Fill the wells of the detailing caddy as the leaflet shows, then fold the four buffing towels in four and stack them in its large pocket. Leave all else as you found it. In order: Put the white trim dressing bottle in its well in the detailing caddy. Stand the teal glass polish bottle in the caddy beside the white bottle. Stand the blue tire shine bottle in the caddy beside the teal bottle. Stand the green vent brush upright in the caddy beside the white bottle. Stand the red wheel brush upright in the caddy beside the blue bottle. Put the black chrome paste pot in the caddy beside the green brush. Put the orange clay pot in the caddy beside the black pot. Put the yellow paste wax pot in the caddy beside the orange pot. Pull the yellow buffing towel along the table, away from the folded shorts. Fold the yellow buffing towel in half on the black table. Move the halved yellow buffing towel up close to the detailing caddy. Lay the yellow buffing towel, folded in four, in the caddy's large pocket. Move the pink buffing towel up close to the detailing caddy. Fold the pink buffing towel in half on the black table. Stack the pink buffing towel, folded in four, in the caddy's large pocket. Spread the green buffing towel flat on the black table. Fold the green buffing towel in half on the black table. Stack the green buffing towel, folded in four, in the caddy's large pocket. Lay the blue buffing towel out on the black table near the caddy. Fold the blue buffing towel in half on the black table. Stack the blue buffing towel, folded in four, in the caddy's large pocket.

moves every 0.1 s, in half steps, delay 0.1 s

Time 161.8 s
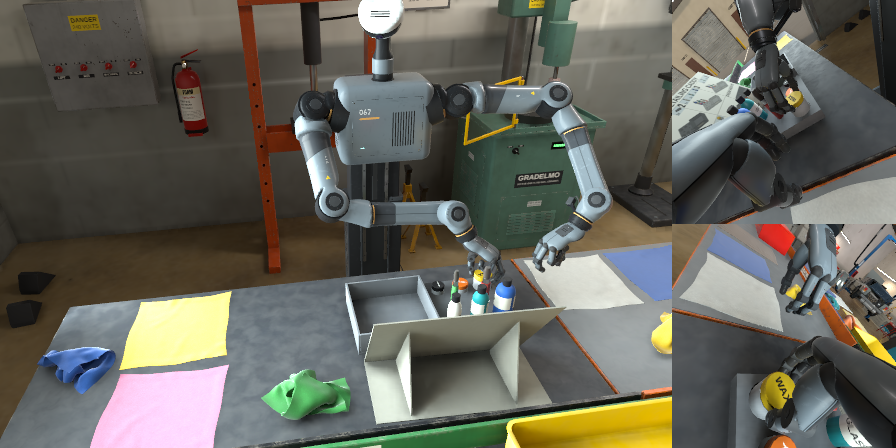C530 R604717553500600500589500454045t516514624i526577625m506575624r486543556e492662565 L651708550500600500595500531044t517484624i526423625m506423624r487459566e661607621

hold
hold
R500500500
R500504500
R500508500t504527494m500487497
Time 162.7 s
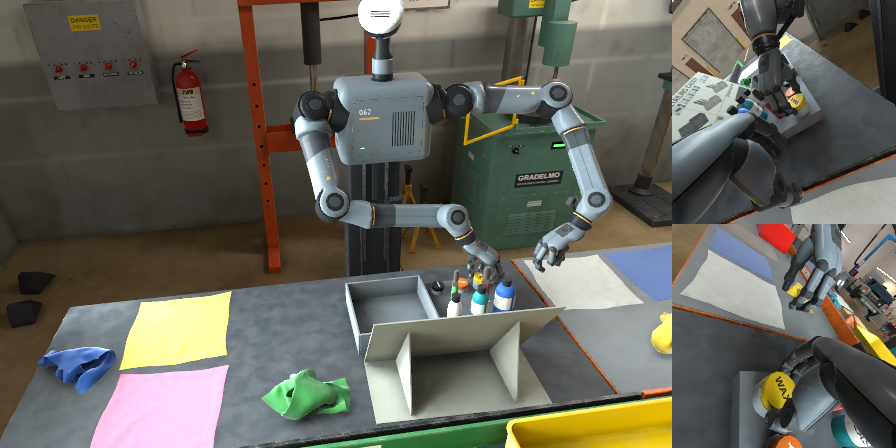C530 R604720553500600500589500454045t517515624i526577625m506575625r486543556e493663566 L651708550500600500595500531044t517484624i526423625m506423624r487459566e661607621

R499514502
R500510500
R500506500
hold
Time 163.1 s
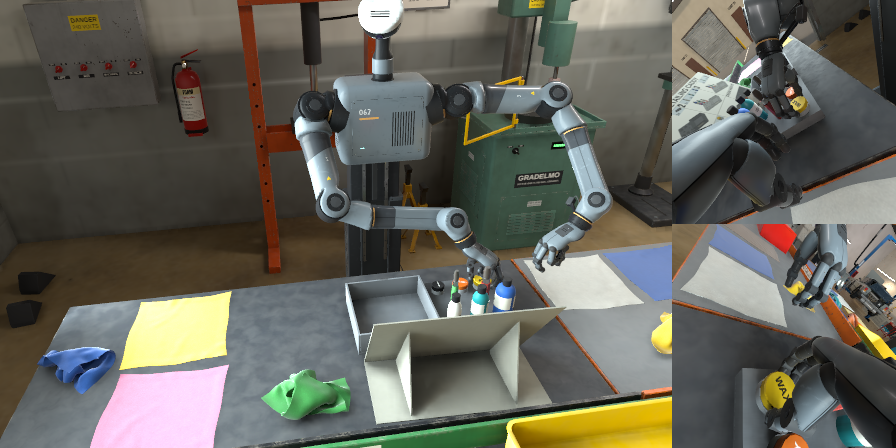C530 R604723553500600500589500455045t517515623i526577625m506575625r486543556e493663566 L650708550500600500595500531044t517484624i526423625m506423624r487459566e661607621

hold
Rt501514498i499493499m500493498
Rt500501500i500500501m500499500
Rt500499500i500501500m500501500
Rt500499500i500502500m500502500
R497506500t500499500i500502499m500502500
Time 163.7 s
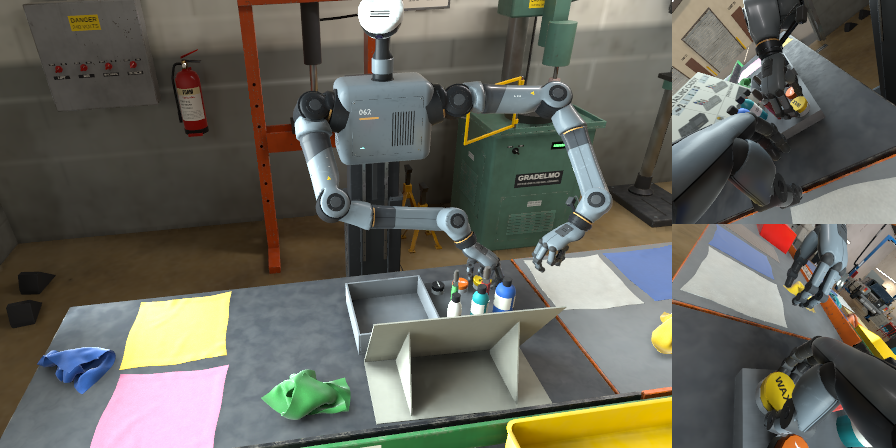C530 R604723553500600500589500454049t517512623i526579625m506577625r486543556e493663566 L650708550500600500595500531044t517484624i526423625m506423624r487459566e661607621

Rt500498500i500503500m500503500
Rt500495500i501506500m500508500r500498504
Rt500497500i500505500m500506500r500497506
Ri500502500r500498507
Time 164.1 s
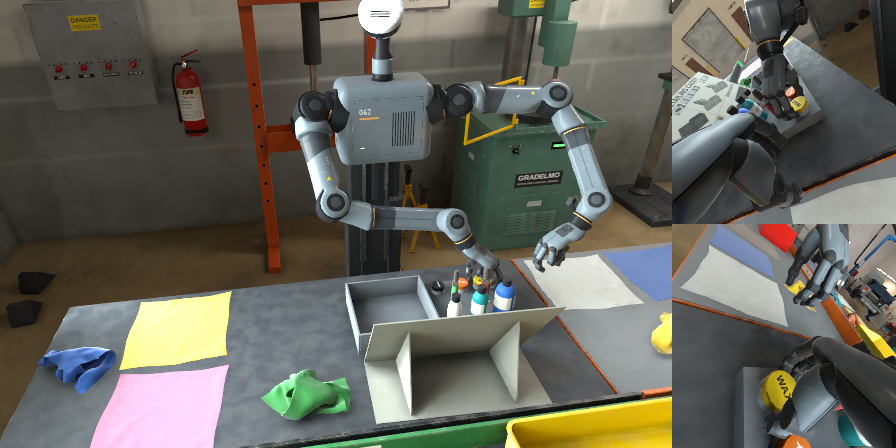C530 R604724553500600500589500454057t517509624i527583625m506582625r487542558e493663567 L651708550500600500595500531044t517484624i526423625m506423624r487459566e661607621

Rt500501500r500499506
Rr500500504
Rr500500503
hold
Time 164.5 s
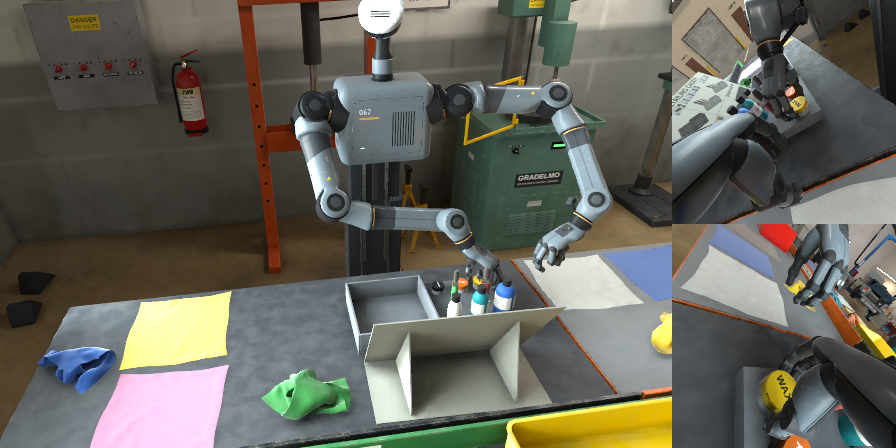C530 R604724553500600500589500454058t517509623i527584625m506584625r487540566e493663567 L651708550500600500595500531044t517484624i526423625m506423624r487459566e661607621

hold
R500492500 L500496500
R500480500 L500494497500498500500
R500466503 L501488496500496500500
R502454504 L501482496500496500500
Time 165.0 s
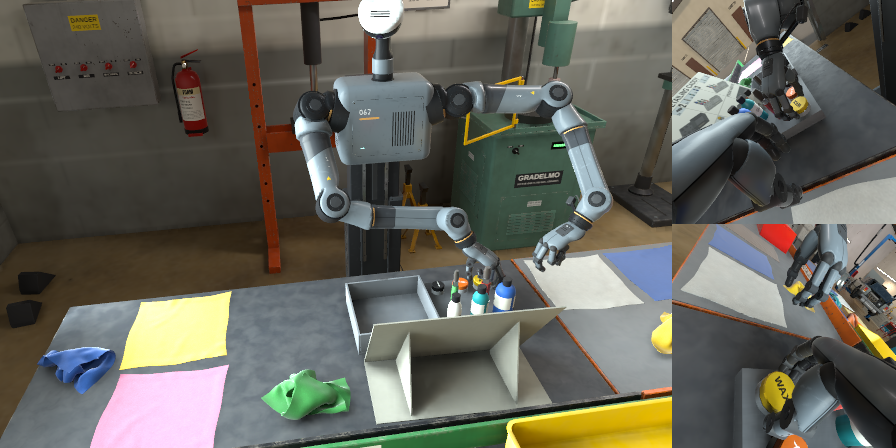C530 R604722553500600500589500454058t517509623i527584625m506584625r487540566e493663566 L651707550500600500595500532044t517484624i526423625m506423624r487459566e661607621

R502444504 L499480494500496500500
R499442504e498486480 L498480496500494500500
R483442502499504502500 L501478496500494500500
R464440497499510502500 L501478496500494500500
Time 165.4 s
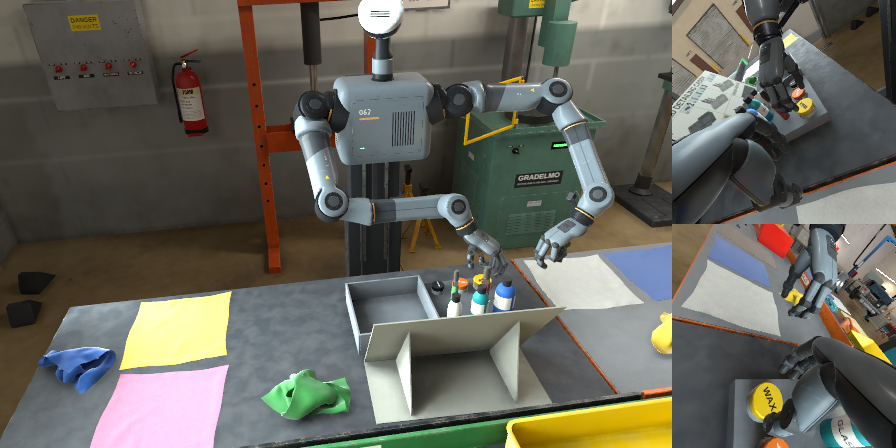C530 R604711554500600500589500454058t517509623i527584625m506584625r487540566e492661563 L651703548500600500594500535044t517484624i526423625m506423624r487459566e661604622

R438448491500516500500 L499478494500496500500
R416460487500520500500 L498478496500496500500
R404466485502522501500 L498478496500494500500
R403466484502524501500e421502506 L499478494500494500500
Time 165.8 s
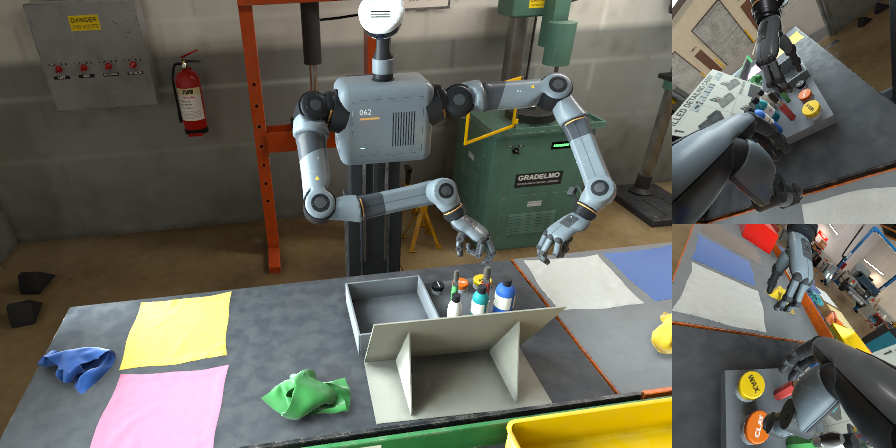C530 R592699552500600500583500445058t517510623i527584625m506584625r487540566e481662562 L651699547500600500592500539044t517484624i526423625m506423624r487459566e661601623

R404468482502524501500e423496507 L499480494500494500500
R404470479500524503500e423496513 L501480496500494500500
R406474471499526502500e428494517 L502480494500494500500
R406478464499528502500 L501478496500496500500
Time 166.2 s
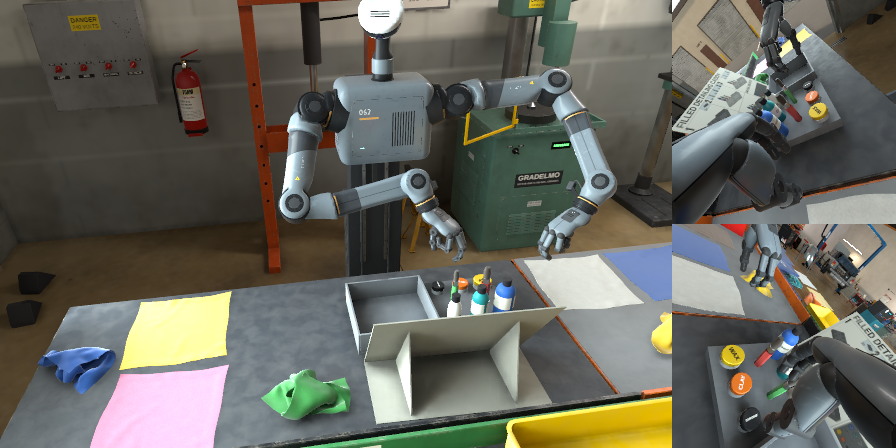C530 R571692548500600500572500431058t517510623i527584625m506584625r487540566e464661564 L651694546500600500590500543044t517484624i526423625m506423624r487459566e660598624

R408484455502528501500 L499478494500496500500
R412488447502528501500 L499480494500494500500
R414492441500528503500 L502480494500494500500
R417494441499528502500e443478516 L502480494500494500500
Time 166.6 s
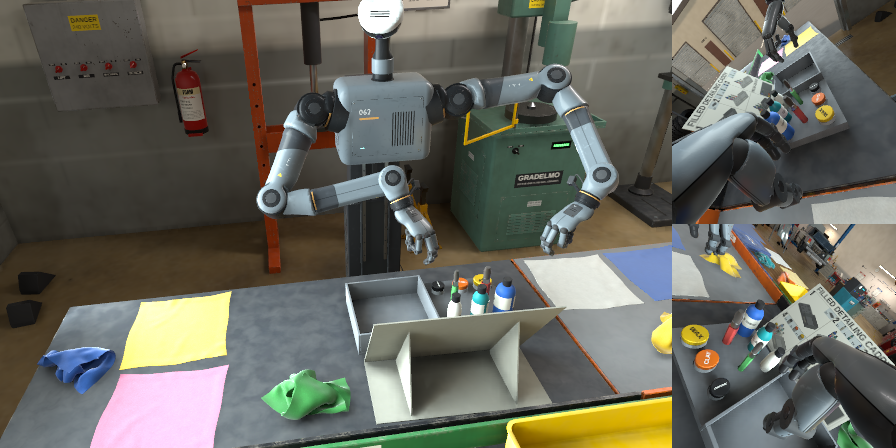C530 R551688539500600500557500418058t517510623i527584625m506584625r487540566e449659569 L651689545500600500589500546044t517484624i526423625m506423624r487459566e660595625

R417492441500526500500 L499478494500494500500
R417492441500528500500 L499478494500496500500
R417492441500528500500 L501480496500496500500
R417492441499528502500 L501480496500494500500
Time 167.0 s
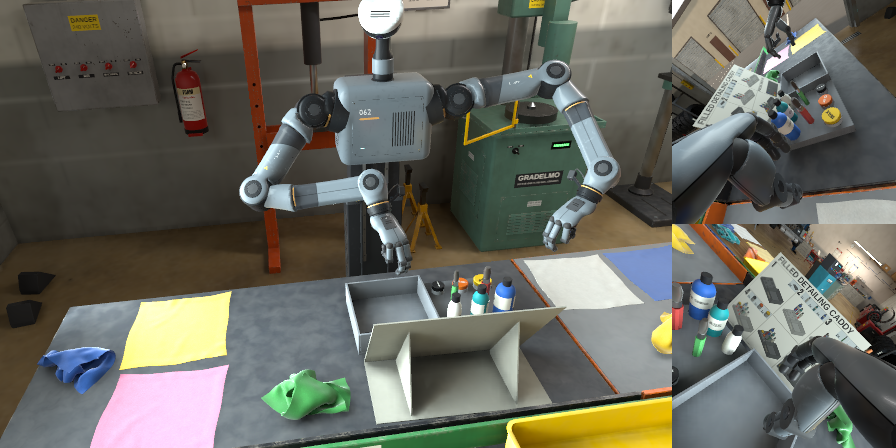C530 R533686526500600501538500408058t517510623i527584625m506584625r487540566e437655574 L651685544501600500587500550044t517484624i526423625m506423624r487459566e660593626

R423492443499526502500 L501480496500494500500
R427492447499524502500e471476510 L501482496500496500500
R444494461500518500500e478480505 L500486497500496500500
R466496475500512500500 L500490497
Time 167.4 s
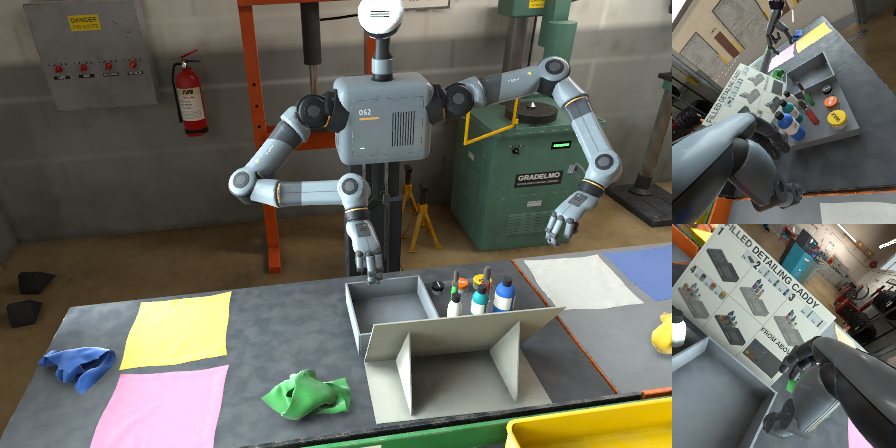C530 R515685513500600500519500402058t517510623i527584625m506584625r487540566e430650577 L652680543501600500585499553044t517484624i526423625m506423624r487459566e659590627

R483498489
hold
R500500500
hold
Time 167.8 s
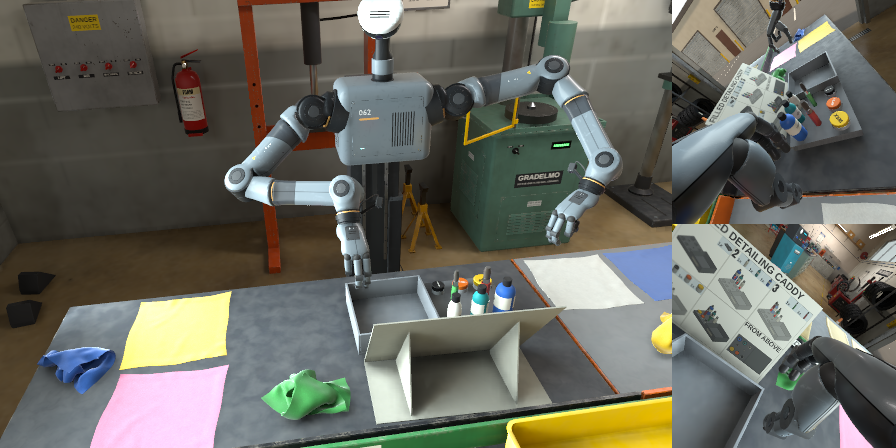C530 R511684510500600500514500401058t517510623i527584625m506584625r487540566e428648578 L652679542501600500584499554044t517484624i526423625m506423624r487459566e659590628

B499500500
B492500500
B478500500
B463500500
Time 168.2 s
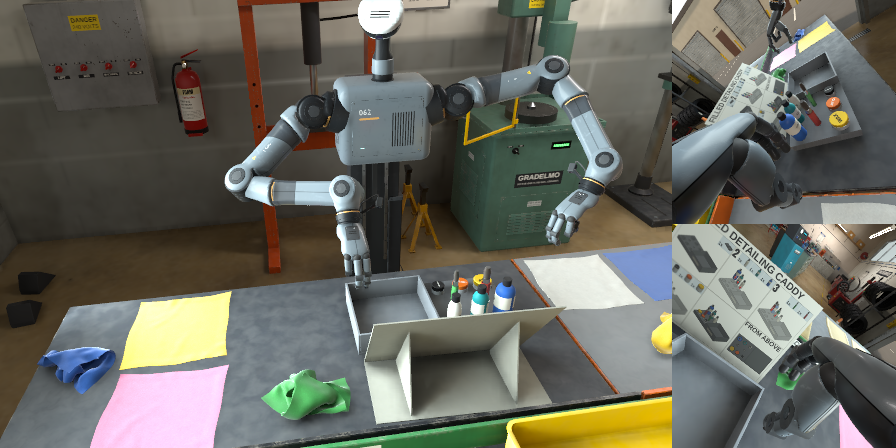C530 R511685511500600501514501401058t517510623i527584625m506584625r487540566e428648579 L651680543501600500584499554044t517484624i526423625m506423624r487459566e659590629

B452500501
B445500501
B444500501
B448500501
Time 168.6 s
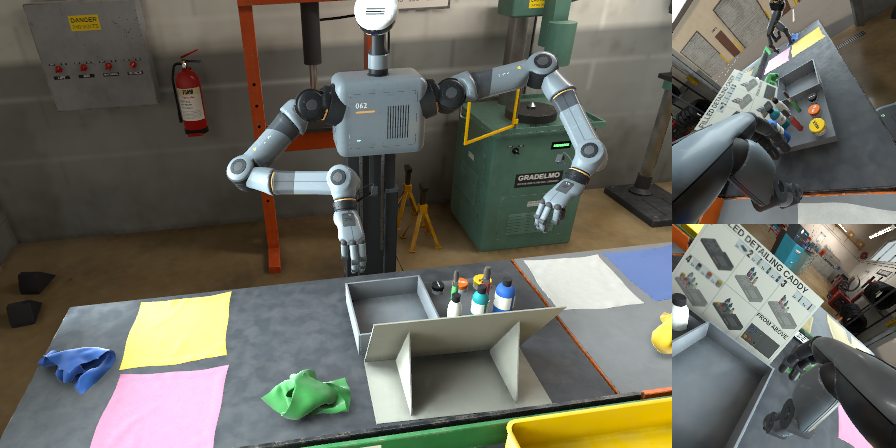C530 R508684531500600500514500401058t517510623i527584625m506584625r487540566e425648598 L649679563501600500584499554044t517484624i526423625m506423624r487459566e656590648

B458500500
B471500500
B486500500
hold
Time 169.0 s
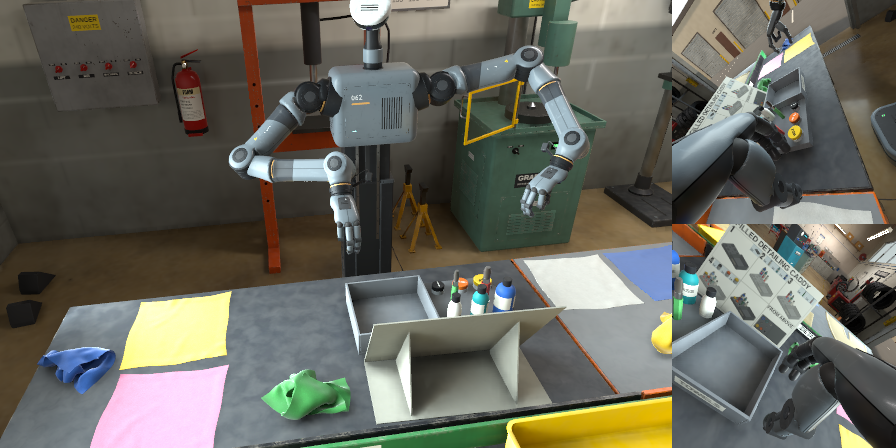C530 R506684550500600500514500401058t517510623i527584625m506584625r487540566e423648617 L647679582501600499584500554044t517484624i526423625m506423624r487459566e654590667

hold
hold
hold
hold
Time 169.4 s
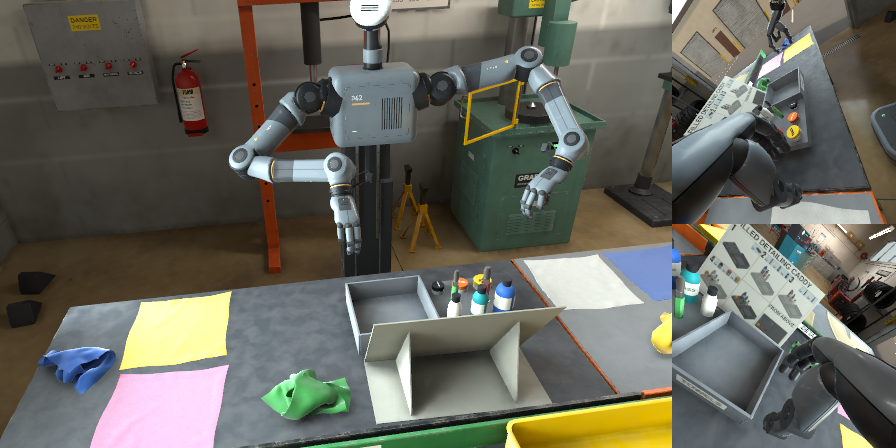C530 R506685549500600501514501401058t517510623i527584625m506584625r487540566e423648618 L647680582501600500584499554044t517484624i526423625m506423624r487459566e654590668

hold
hold
hold
hold
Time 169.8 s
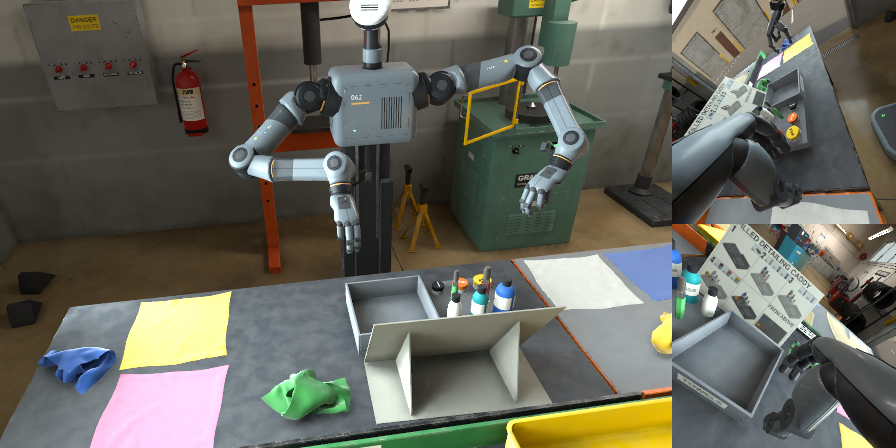C530 R506684550500600500514500401058t517510623i527584625m506584625r487540566e423648618 L647679583501600500584499554044t517484624i526423625m506423624r487459566e654590668

hold
L497500500
L490502490496498502500
L482506475492496501500
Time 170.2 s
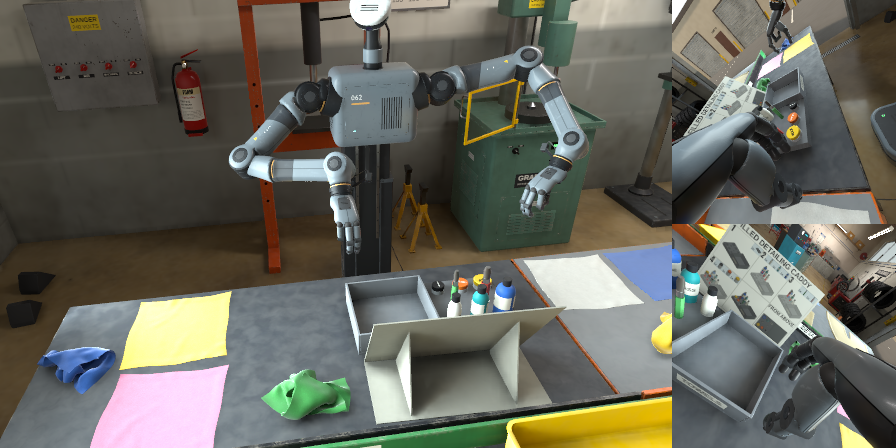C530 R506684550500600500514500401058t517510623i527584625m506584625r487540566e423648618 L646679582501600500584499554044t517484624i526423625m506423624r487459566e654590667

L470510461488496503500
L457512448482494503500
L446512439479490504500
L437512432477486507500
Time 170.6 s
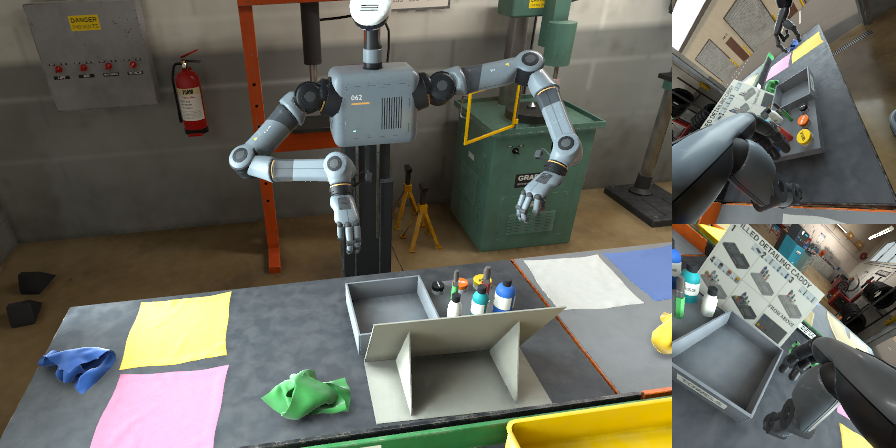C530 R506684550500600500514500401058t517510623i527584625m506584625r487540566e423648618 L640681574499600491582506557044t517484624i526423625m506423624r487459566e655593666

L431508427475482508500
L425504424475476508500
L423500426474472510500
L424496429476470511500
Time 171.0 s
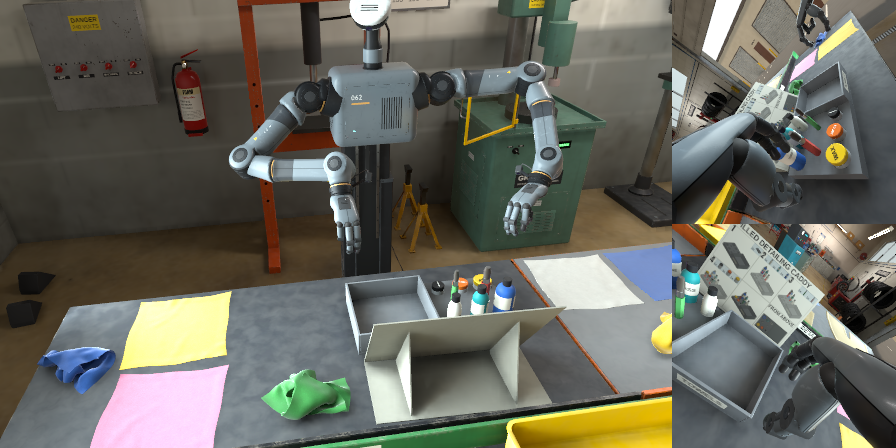C530 R506684550500600500514500401058t517510623i527584625m506584625r487540566e423648618 L625683557496596474573521565044t517484624i526423625m506423624r487459566e656602661

L426492436481466511500
L430490447486462512500
L434490458490460512500e490572484
L440494473497458513500e488574490
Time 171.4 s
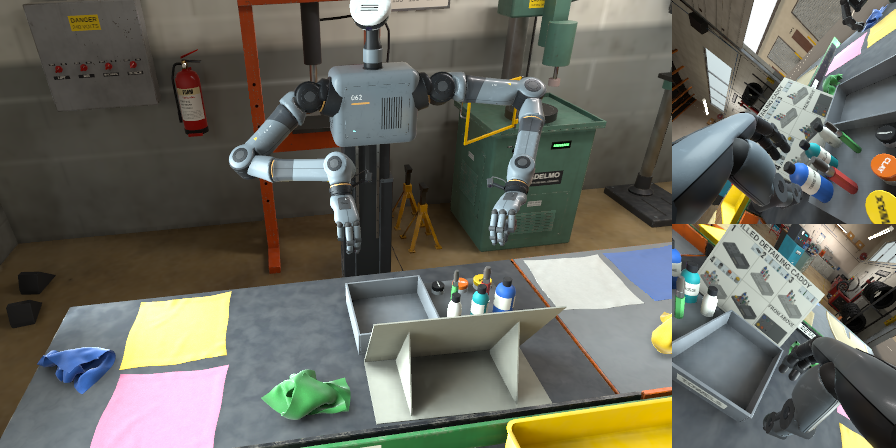C530 R506684550500600500514500401058t517510623i527584625m506584625r487540566e423648618 L609682543496591460552536577044t517484624i526423625m506423624r487459566e655614657

L446498488504458514500e483572489
L450498501508460512500e480568489
L456500513514464508500e478564490
L460502524519468508500e475560490
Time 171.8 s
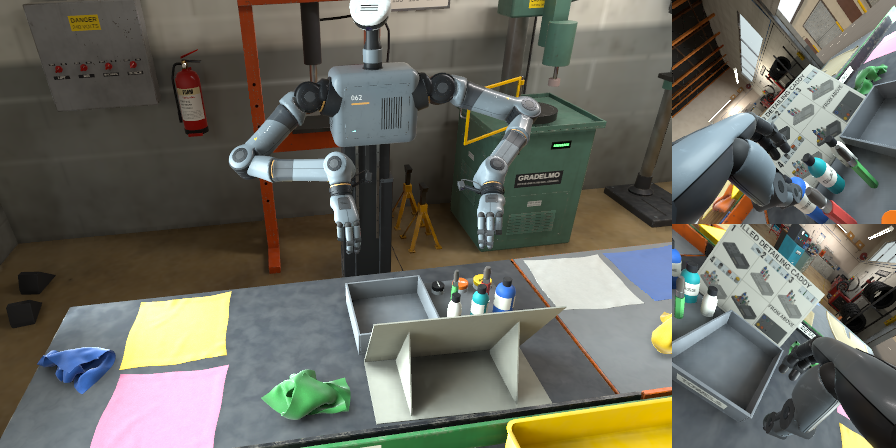C530 R506684550500600500514500401058t517510623i527584625m506584625r487540566e423649618 L597681539499592461523538590044t517484624i526423625m506423624r487459566e652629654

L463504534522470507500e473556492
L466506539523474506500e472552493
L471504543525480504500e474548494
L474502546523482503500e474542494
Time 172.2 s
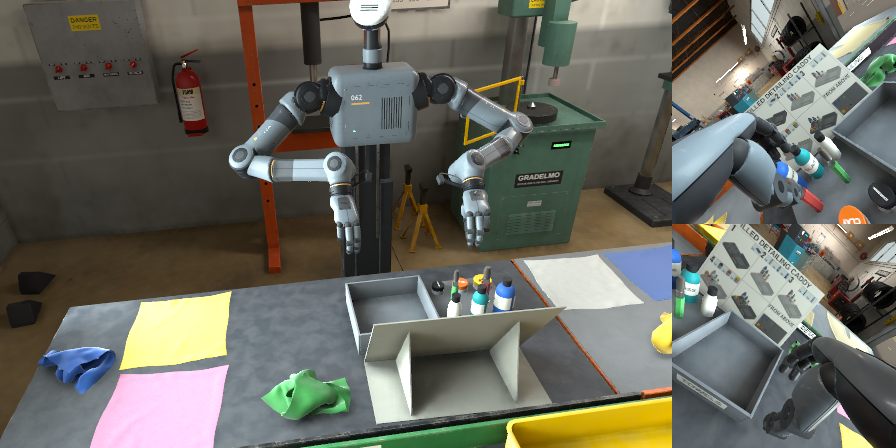C530 R506684550500600500514500401058t517510623i527584625m506584625r487540566e423648618 L589682547501597476500524597044t517484624i526423625m506423624r487459566e646641652

L475500544523486503500e475536496
L480498538522490502500e479528494
L485500534517494501500e483522496
L489500527513496500500e486518499
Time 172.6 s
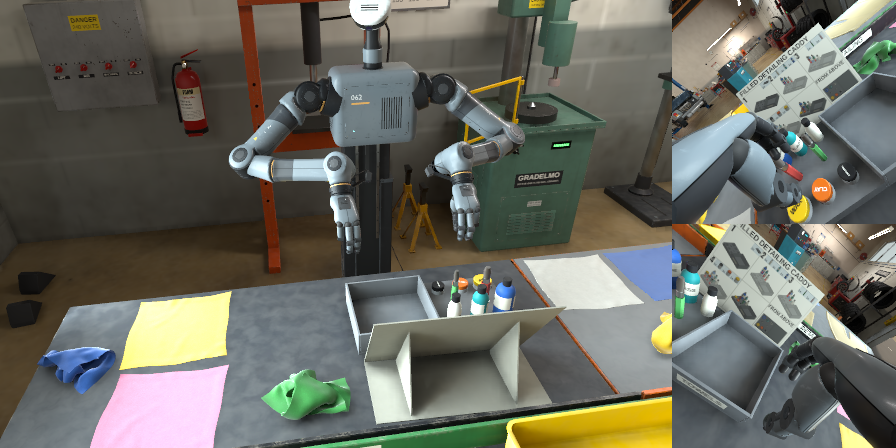C530 R506684550500600500514500401058t517510623i527584625m506584625r487540566e423648618 L584682556500600493489507599044t517484624i526423625m506423624r487459566e641649652

L493498518508496499500e490512497
L495498509506498499500
hold
L500500500
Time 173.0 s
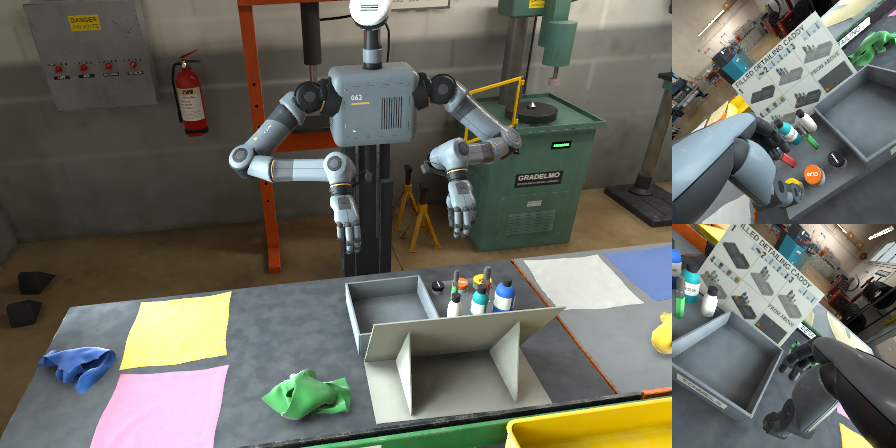C530 R506684550500600500514500401058t517510623i527584625m506584625r487540566e423648618 L582682561500600500486500599044t517484624i526423625m506423624r487459566e639652652

hold
hold
B500500499
B500500495
B500500488
